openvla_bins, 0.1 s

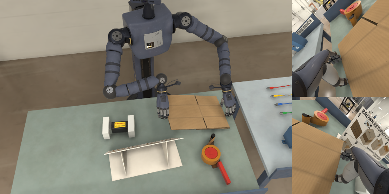R 123 94 1674, 3 62 78, 9 78 -62, 62, tips 10 10 124, 18 87 125, 4 86 125, -12 88 121, -28 90 109. L 528 89 1781, 3 62 78, -25 -75 61, 65, tips 14 -7 124, 21 -87 125, 4 -87 125, -12 -88 122, -27 -89 109. Base. Camera 2273, -4 -62 -79

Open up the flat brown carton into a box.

126 122 122 124 121 133 168 128 128 128 128 128 128 128 128 128 128 128 128 128 128 128 118 128 128 127 121 134 174 128 128 128 128 128 128 128 128 128 128 128 128 128 128 128 128 128 128
